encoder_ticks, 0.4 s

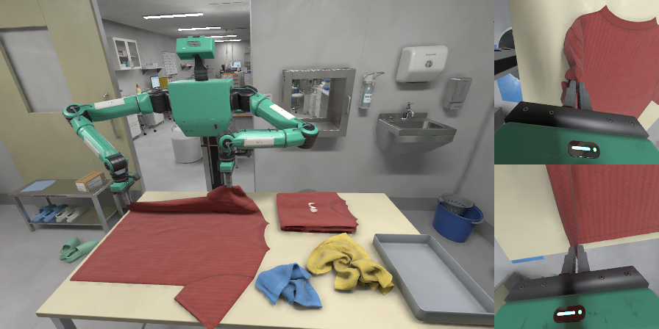R joints 83 62 -116 116 -108 63 -32, 459 -326 73, 0 1 -100, 100 0 0, 5. L joints 62 46 -75 122 70 -95 -18, 464 181 176, 0 0 -100, 100 0 0, 5. Torso joints 731. Base. Camera 1339 343 679, -90 -8 -42, -7 100 -4
2988,2759,733,3364,816,2760,1686,5,2750,2576,1199,3436,2849,966,1841,5,731,0,0,2048

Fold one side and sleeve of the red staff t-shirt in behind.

2988,2759,733,3363,816,2760,1685,7,2750,2576,1199,3433,2848,967,1839,7,731,0,0,2048
